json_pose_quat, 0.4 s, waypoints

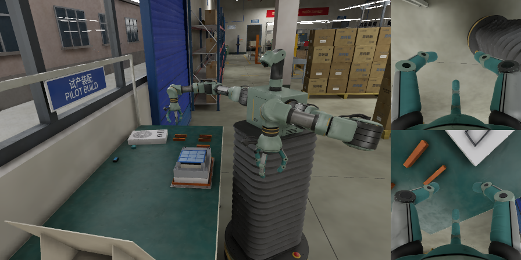R 361 -703 929, 1 5 -100, -13 -99 -5, 73, tips 0 -45 146, 38 23 147, -38 22 146. L 326 342 1048, 0 0 -100, 6 -100 0, 80, tips 0 48 146, 41 -24 146, -41 -24 146. Base. Camera 892 1004 1545, -35 -86 -36, -92 39 -3
{"right": {"position": [0.361, -0.703, 0.929], "rotation": [0.026, -0.997, 0.066, -0.002], "gripper": 0.073, "thumb": [0.000, -0.045, 0.146], "index": [0.038, 0.023, 0.147], "middle": [-0.038, 0.022, 0.146]}, "left": {"position": [0.326, 0.342, 1.048], "rotation": [0.001, 1.000, 0.030, -0.002], "gripper": 0.080, "thumb": [0.000, 0.048, 0.146], "index": [0.041, -0.024, 0.146], "middle": [-0.041, -0.024, 0.146]}, "base": [0.000, 0.000, 0.000]}

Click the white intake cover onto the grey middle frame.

{"right": {"position": [0.361, -0.702, 0.929], "rotation": [0.028, -0.997, 0.068, -0.002], "thumb": [0.000, -0.045, 0.147], "index": [0.038, 0.022, 0.146], "middle": [-0.039, 0.022, 0.146]}, "left": {"position": [0.327, 0.342, 1.048], "rotation": [0.001, 1.000, 0.027, -0.002], "index": [0.042, -0.024, 0.146], "middle": [-0.042, -0.024, 0.147]}, "base": [-0.017, -0.064, 0.197]}
